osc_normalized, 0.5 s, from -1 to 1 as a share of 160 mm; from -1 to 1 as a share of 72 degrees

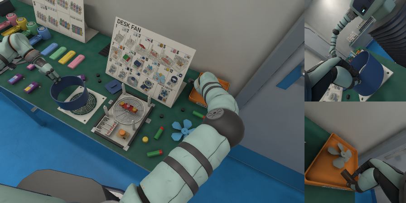R 638 -492 66, -5 -6 -100, 69 -72 1, 5, tips 15 27 104, 14 52 105, 5 38 52. L 541 226 112, -8 -27 -96, 27 92 -28, 0, tips 12 -33 104, 18 -41 105, 4 -43 105. Base. Camera 127 -276 738, 54 7 -84, 19 -98 4

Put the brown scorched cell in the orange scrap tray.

[0.098, -0.184, -0.031, 0.005, 0.009, -0.025, 1.00, 0.000, 0.000, 0.000, 0.000, 0.000, 0.000, 0.000, 0.000, 0.000, 0.000, -0.002, 0.000, 0.000, 0.000, 0.000, 1.00, 0.000, 0.000, 0.000, 0.000, 0.000, 0.000, 0.000, 0.000, 0.000, 0.000, 0.000, 0.000]
